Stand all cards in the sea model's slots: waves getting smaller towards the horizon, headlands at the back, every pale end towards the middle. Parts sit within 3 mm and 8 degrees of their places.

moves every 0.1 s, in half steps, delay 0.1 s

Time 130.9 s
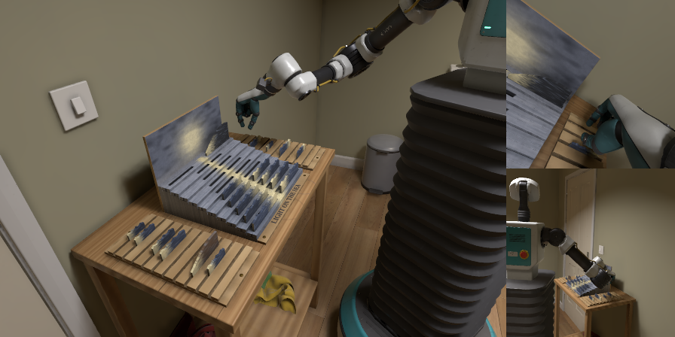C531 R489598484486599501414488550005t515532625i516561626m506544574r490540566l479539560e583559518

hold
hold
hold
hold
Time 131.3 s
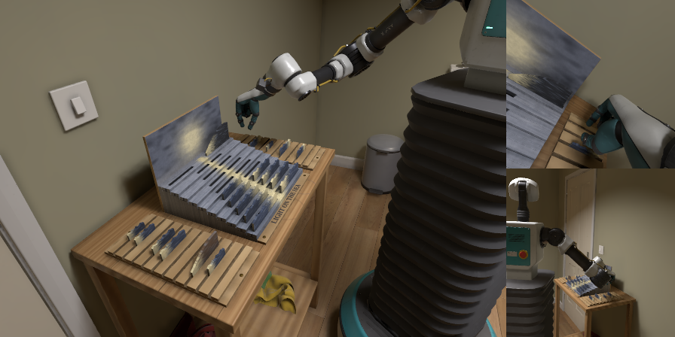C531 R489599484487599501414488550005t515532625i516561626m506544574r490540566l479539560e583559518

hold
R508510505508502495500
R517526517515504491500
R524546528523504484500
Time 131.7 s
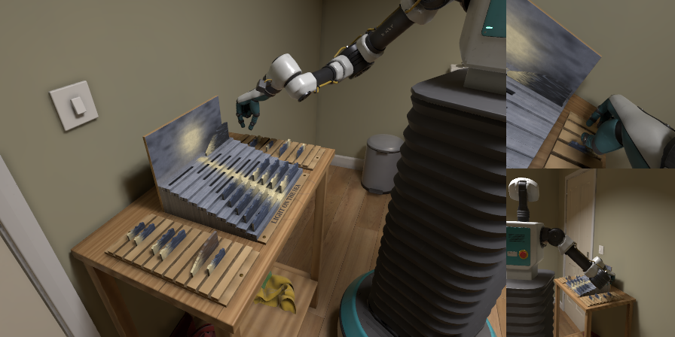C531 R491601486489599505415488551005t515532625i516561626m506544574r490540566l479539560e584562516

R526558528526504480500
R520558518521502484500
R510550505513500491500
R502536500
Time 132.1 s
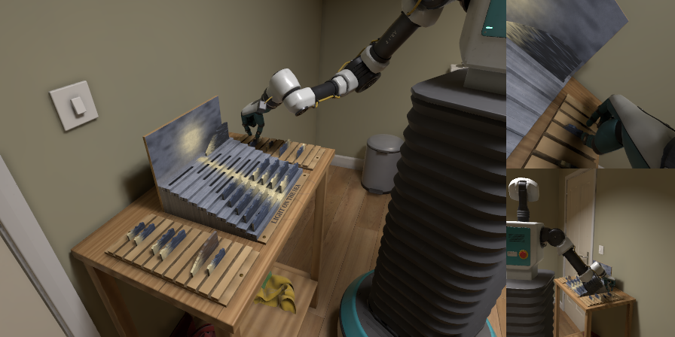C531 R495612491500598519414490550005t515532625i516561626m506544574r490540566l479539560e588570507

R502526498
R500512498
R500502498500500500500
hold
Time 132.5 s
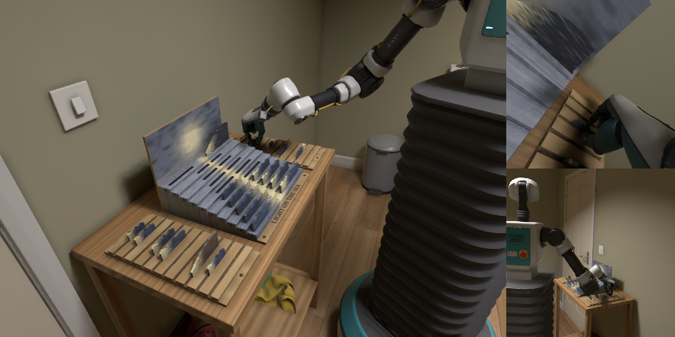C531 R495616491500598520414490550005t515532625i516561626m506544574r490540566l479539560e589573505

hold
Rt500506500i501493500
hold
Rt500506499i501492499
Rt499506500i500494499
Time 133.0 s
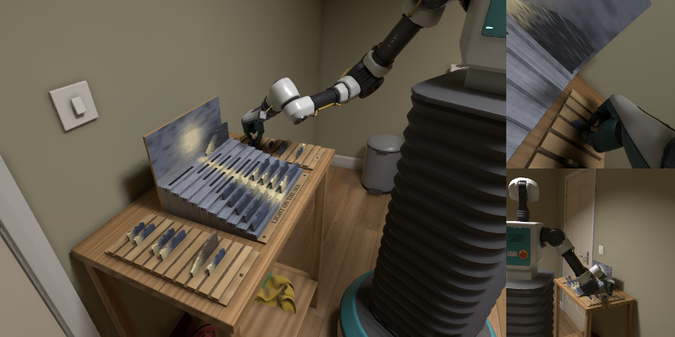C531 R495616491500598520414490550000t516537625i516556626m506544574r490540566l479539560e589573505

R502488498t500503499
R502472498t500507497i501492497m500500497r500500498l500500498
R499452488502508502500t501508497i502491497r500500497
R495432468506518504500t501511497i502490497m500500497l500500497
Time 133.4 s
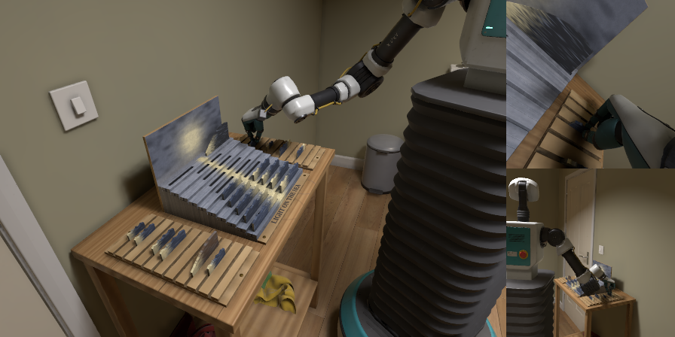C531 R495613491500598520414490550000t515538625i516553626m506544573r490540565l479539559e587571506

R491424439506524505500m500500497r500500497
R487428409502522506500t501509498m500500497r500500497l501500498
R479440387496516504500t501509497m500500497l501501498
R472456380494510500500m500500497r500500497l500501498
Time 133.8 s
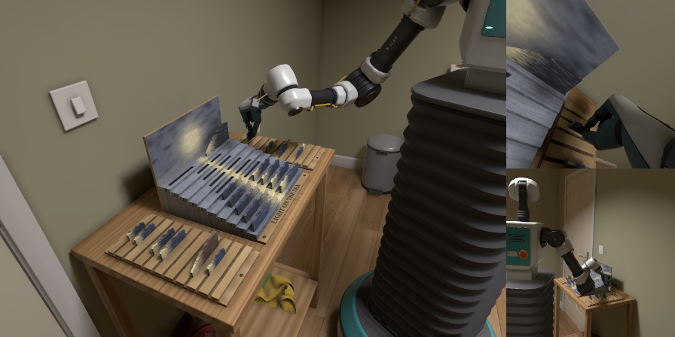C531 R493599478500598522423486562000t515538625i517553626m506544569r491540561l479539556e580579483

R466472372492502499500
R463482367494496498500m500500497r499501498l500500498
R461490363496492498500
R461494361500488496500
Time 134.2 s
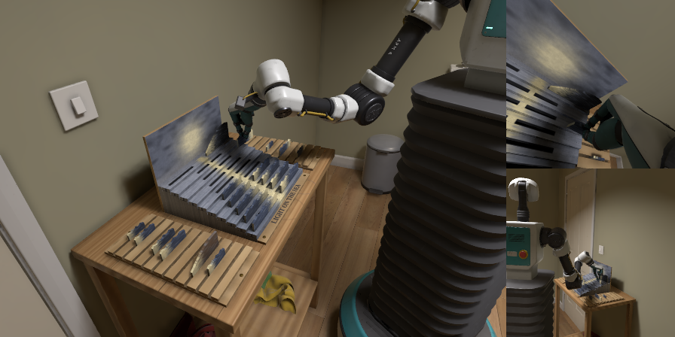C531 R486594453501598517423489563000t515538625i517553626m506544566r490541559l479540554e573577454

R460498359502486496500t502510497m500501499r500501499l500501499
R461498361504482496500
R468500378508484495500
R476502406513486493500
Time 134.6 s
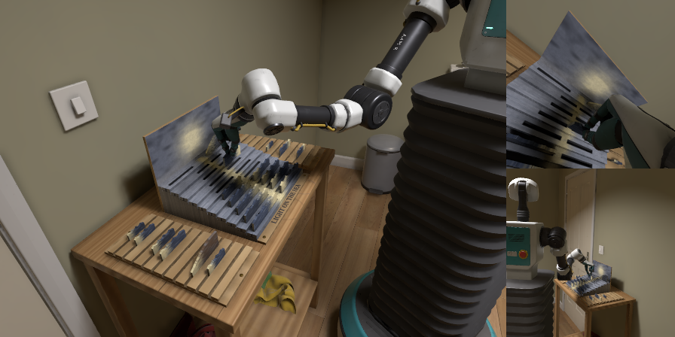C531 R477594425502598520417491555000t515538625i517553626m506545564r490542558l478541552e567567432

R487510441514490495500
R494520474508494497500
R502522496
R502512502
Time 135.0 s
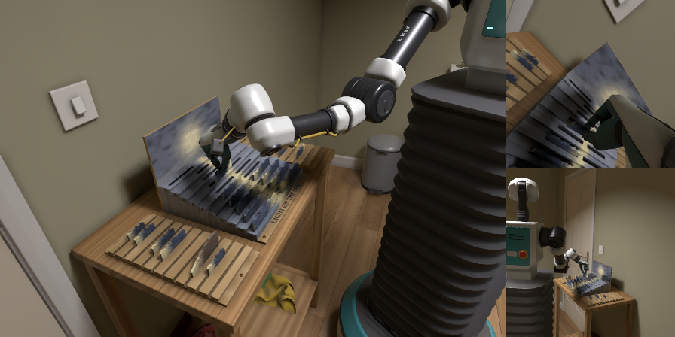C531 R475598415505596527414490549000t515538625i517553626m506545564r490542558l478541552e565562426

hold
hold
hold
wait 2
R504496502
